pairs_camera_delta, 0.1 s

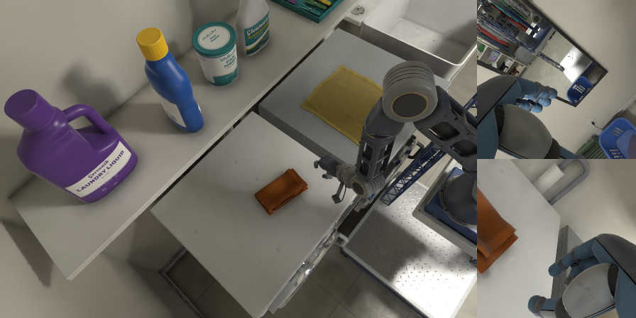R 295 43 1080, -5 27 96, -60 -78 19, 17, tips 13 19 104, 13 60 105, 5 36 62, -9 34 55. L 540 38 268, 11 44 89, 68 -69 26, 81, tips 13 10 103, 18 -89 104, 3 -89 105, -11 -90 102. Camera 1087, -10 -45 -89

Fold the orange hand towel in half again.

R: position x=-10 y=+5 z=+3 rotation rx=-1.9 ry=+1.6 rz=-0.6 grip=+1 thumb thumb_x=+0 thumb_y=+0 thumb_z=+0 index index_x=+0 index_y=+0 index_z=+0 middle middle_x=+0 middle_y=+0 middle_z=+0 ring ring_x=+0 ring_y=+0 ring_z=+0 | L: position x=+0 y=+0 z=+0 rotation rx=+0.0 ry=-0.1 rz=+0.0
